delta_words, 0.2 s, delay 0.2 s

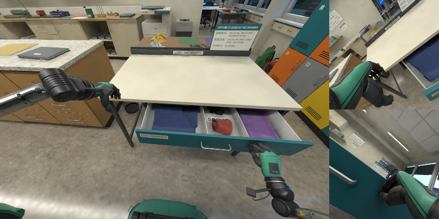R 408 521 231, 9 53 84, 5 -85 53, 0, tips 14 42 124, 21 52 124, 4 50 125, -13 51 122, -28 53 109. L -228 329 350, 1 99 13, -12 13 -98, 63, tips 15 -8 124, 21 -86 125, 4 -86 125, -12 -85 122, -28 -88 109. Base. Head 6 36. Camera 1231, -1 73 68, 100 2 0

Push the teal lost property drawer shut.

R right 4 away 36 open 1t501504499i500500500m500499500r500500500l500500500 L right 0t500500500i500500500m500500500r500501500l500501500 E499500
